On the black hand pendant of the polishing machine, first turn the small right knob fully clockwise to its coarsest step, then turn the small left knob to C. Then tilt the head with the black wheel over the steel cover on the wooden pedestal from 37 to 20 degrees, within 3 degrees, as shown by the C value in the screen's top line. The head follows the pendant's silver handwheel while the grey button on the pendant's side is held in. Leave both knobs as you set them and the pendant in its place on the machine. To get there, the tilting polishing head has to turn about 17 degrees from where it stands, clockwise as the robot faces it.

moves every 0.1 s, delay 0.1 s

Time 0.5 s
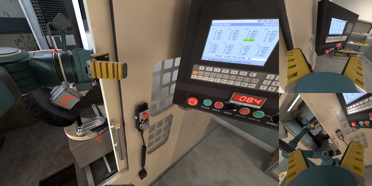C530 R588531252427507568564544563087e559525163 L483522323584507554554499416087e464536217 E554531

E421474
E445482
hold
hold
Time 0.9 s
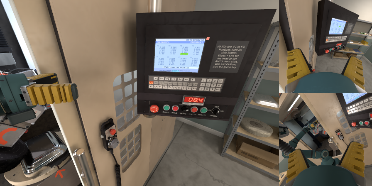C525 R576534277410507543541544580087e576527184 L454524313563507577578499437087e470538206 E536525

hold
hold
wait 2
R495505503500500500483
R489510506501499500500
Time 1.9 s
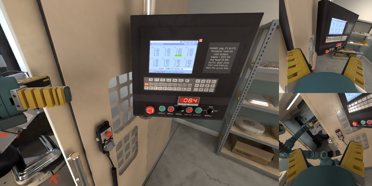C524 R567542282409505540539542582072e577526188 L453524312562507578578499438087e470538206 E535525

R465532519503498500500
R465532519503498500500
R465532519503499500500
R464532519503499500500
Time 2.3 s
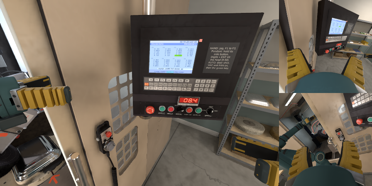C524 R554554290408503538536538585071e575524195 L453524312562507578578499438087e470538206 E535525

R464531519503498500500
R464531520503498501500
R464530520503499501500
R464530520504499500500
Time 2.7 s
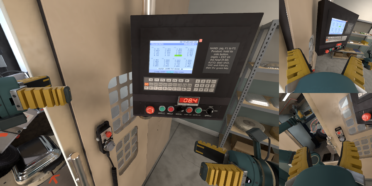C524 R538568298406500535533534588071e571521211 L453524312562507578578499438087e470538206 E535525

R463530520504498500500e479500549
R462530521503498500500e476503551
R462529522503499500500e476507547
R462528522503499501500e476511546
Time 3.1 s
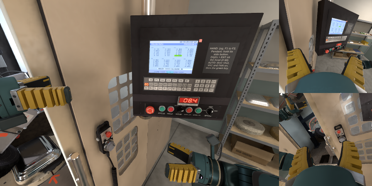C524 R522581307406498533531530590071e563521232 L453524312562507578578499438087e470538206 E535525

R462527521503498501500e475513544
R461526523503499501500e475515543
R461524524503499501500e475517539
R461523523504498500500e474519536
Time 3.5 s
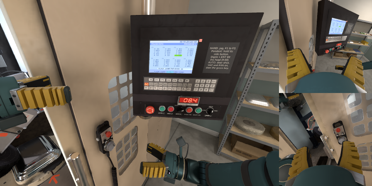C524 R503594318405495530528525593071e550529256 L453524312562507578578499438087e470538206 E535525

R460521524504498500500e473520532
R461518525503499501500e474520528
R465513522502500501500e478517522
R470508519502500500500e482513515
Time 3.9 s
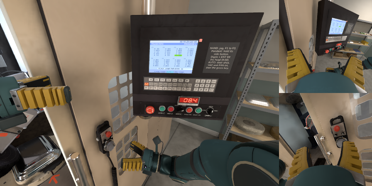C524 R486603329404493527525521595071e539538269 L453524312562507578578499438087e470538206 E535525

R477504515
R484501511
R493499506
R498499502
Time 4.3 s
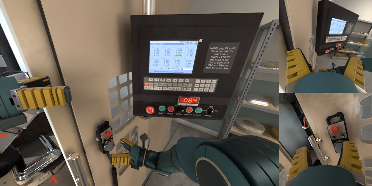C524 R477605335404493527525519595071e535541272 L453524312562507578578499438087e470538206 E535525

hold
hold
hold
R493500510500499500500
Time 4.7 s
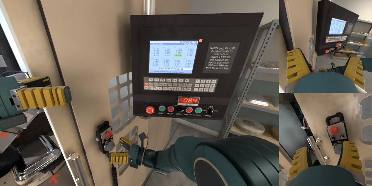C524 R476605335404493527525519595071e535541272 L453524312562507578578499438087e470538206 E535525

R486500519
R483500519
R483500514e488508506
R486500509
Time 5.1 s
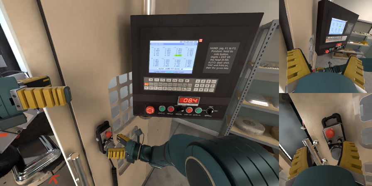C524 R471605341404493526524519595071e531545275 L453524312562507578578499438087e470538206 E535525

R489499507500500500500
R492500505
R494500502
R494499498499500501500
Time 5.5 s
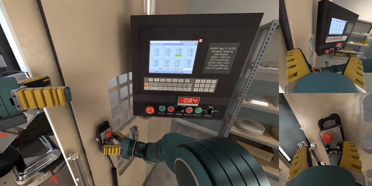C524 R466605344404493526524519595071e529546276 L453524312562507578578499438087e470538206 E535525

R494497494498500501500
R495496493496500502500
R494495493495500504500
R495493494492499507500
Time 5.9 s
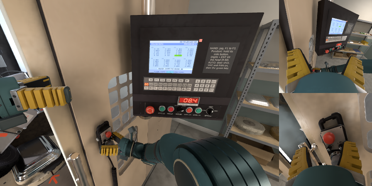C524 R465604343404492527524523594074e529545275 L453524312562507578578499438087e470538205 E535525

R496492495489499508500
R496491497488499509500e502500500
R497491498489499509505e502501501
R498490498489498510500e504501502
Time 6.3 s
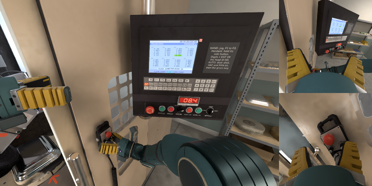C524 R465602343405486530521542588075e531545276 L453524312562507578578499438087e470538205 E535525

R498490499488498510500
R498490499489499509500
R498490499490499509500
R498492499495499506500
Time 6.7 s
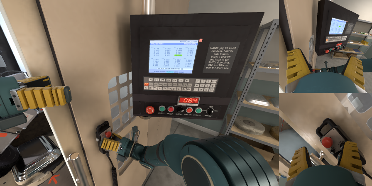C524 R465600344408480533515560578075e533546277 L453524312562507578578499438087e470538205 E535525

R498495499499499503500
R500499501502499501500
R503503503503499500500
R508503501505499499500
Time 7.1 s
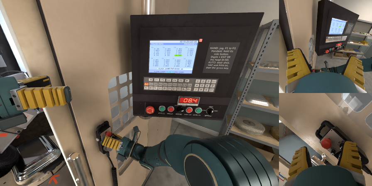C524 R466600345408478533513563576073e534547278 L453524312562507578578499438087e470538206 E535525

R511503498506500497500
R509502496509503494500
R505501497513506492500e494492491
R502500498514507491500
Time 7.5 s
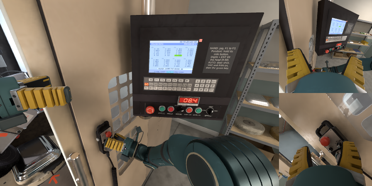C524 R469601344407479532516555582070e535547278 L453524312562507578578499438087e470538206 E535525

R502500498514508491500
R503500498515508491500
R504500498515508491500
R502500498514507491500
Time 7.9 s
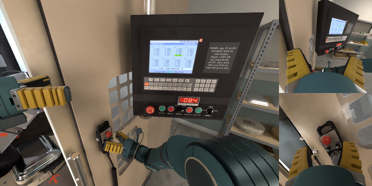C524 R471601343409485539534529590070e532542273 L453524312562507578578499438087e470538206 E535525

R502500498514507491500
R503499498515507491500e490494491
R503499498515507492500
R502499497515508492500
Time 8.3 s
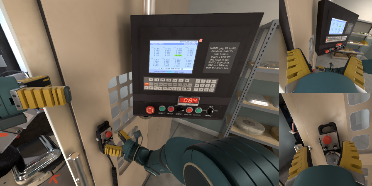C524 R472601342412488545544507589070e529541271 L453524312562507578578499438087e470538206 E535525

R502499497515508491500
R502498498514508491500
R502498498514507492500
R501498498515507491500e488497492
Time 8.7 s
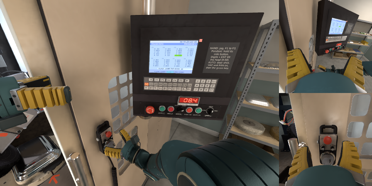C524 R473601341416488552554481582070e526538267 L453524312562507578578499438087e470538206 E535525

R500498498515507491500
R499498498514508492500
R499498498515508492500
R498498499515507491500
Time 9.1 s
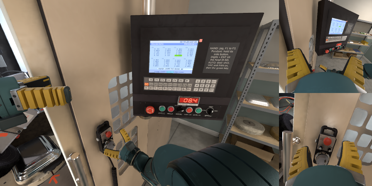C524 R473600340421486559558454567070e520537263 L453524312562507578578499438087e470538206 E535525

R497498500514508491500
R496498501514508492500e483502494
R497498501515507492500e482504495
R497499502513506493500
